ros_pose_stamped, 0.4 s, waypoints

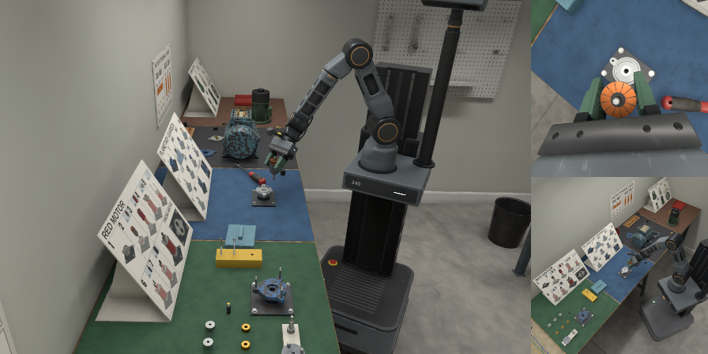R 349 -337 138, 66 -18 -73, -27 -96 0, 39. Base. Camera 1712 288 840, -81 -39 -45, -45 89 4
pose: {position: {x: 0.3486, y: -0.3366, z: 0.1383}, orientation: {x: 0.922, y: -0.126, z: 0.363, w: 0.050}}
gripper: {position: 0.0391}
base: {forward: 0.0000, left: 0.0000, turn_left: 0.000}

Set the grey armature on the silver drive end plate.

pose: {position: {x: 0.3388, y: -0.3438, z: 0.1343}, orientation: {x: 0.922, y: -0.127, z: 0.362, w: 0.052}}
gripper: {position: 0.0291}
base: {forward: 0.0002, left: 0.0000, turn_left: 0.000}
